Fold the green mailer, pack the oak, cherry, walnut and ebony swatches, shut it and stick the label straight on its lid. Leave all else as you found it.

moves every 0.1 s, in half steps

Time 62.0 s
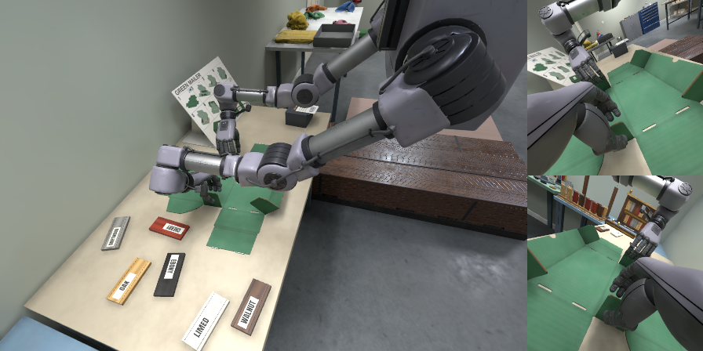C544 R459666453516598485474489404031t515523625i523570625m505569626r487570622l467572610e528607458 L443666398522598505473510404032t515477625i523430625m505430625r487429622l467429610e500605359

Rt500505500i500495500m500494500r500495500l501496500 Lt500495500i500504500m500505500r500505500l501504500
Rt500505500i500495500m500494500r500495500l501495500 Lt500495500i500504500m500505500r500505500l501505500
Rt500505500i500495500m500494500r500495500l501494500 Lt500495500i500504500m500505500r500505500l501506500
Rt500505500i500495500m500494500r500495500l501494500 Lt500495500i500504500m500505500r500505500l501506500
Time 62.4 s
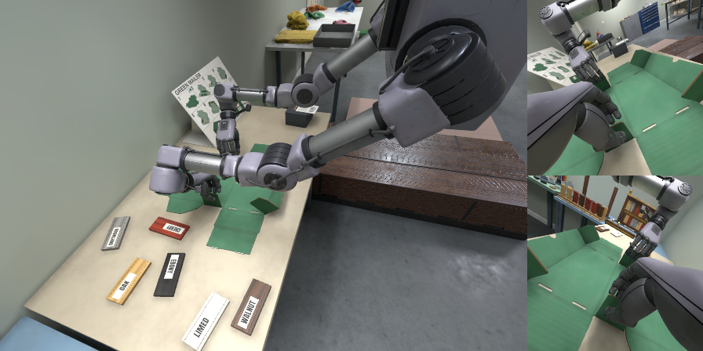C544 R459666453516598485474489404018t515529625i522564625m505562626r488564622l468566610e527606458 L443666398522598505473510404020t515470625i522435625m505436625r488436622l468435610e500605359

Rt500505500i500495500m500494500r500495500l501494500 Lt500496500i500504500m500505500r500505500l501507500
Rt500505500i500495500m500494500r500495500l501494500 Lt500495500i500504500m500505500r500505500l501507500
Rt500505500i500495500m500494500r500495500l501493500 Lt500495500i500504500m500505500r500505500l501507499
Rt500505500i499495500m500494500r500495500l501493499 Lt500495500i500504500m500505500r500505500l501507499
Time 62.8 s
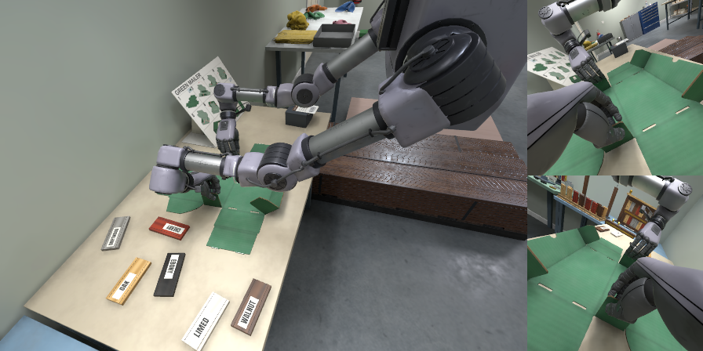C544 R459666453516598485474489404006t515535625i521558626m505555626r488558622l470558610e528606458 L443666398522598505473510404009t515465625i522440625m505442625r488442622l470443610e500605359

Rt500505500i499495500r500495500l501494499 Lt500495500i500504500m500505500r500505500
Rt500502500i499494500m500498499r500495500 Lt500495500i500504500m500505500r500505500
Rt501514495i499493497m500495497r501493500l501496500 Lt500499500i500504500m500504500r500504500l500499500
Rt503528487i499487493m500491495 Li500504500m500500499r500501500
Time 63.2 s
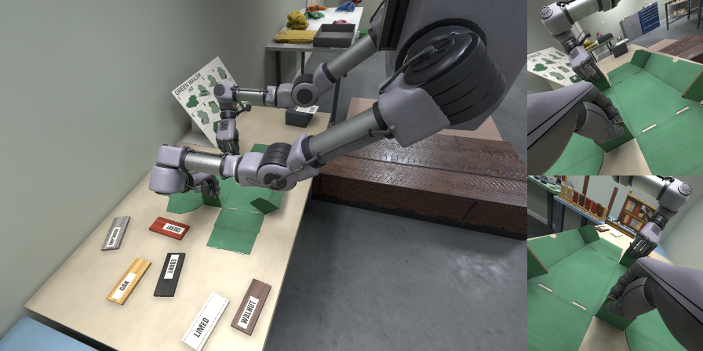C544 R459666453516598485474489404000t515538625i521552626m505552626r489552622l471552609e528606458 L443666398522598505473510404002t515462625i521444625m505447626r489447622l471447609e500605359

Rt505538478i499483490m500489493r500494497 Lt500500499i500505500m500500499
Rt505537479m500489494r501492496l500497499 Lt501489497i500502499m500503499r500502499
R500498500m500488494l500496499 Lt503475490i499509495m500508497r500504498
R501484501t506536480i499482491l500496499 L500496503t505463482i499515492m500511495r500505498l500501500
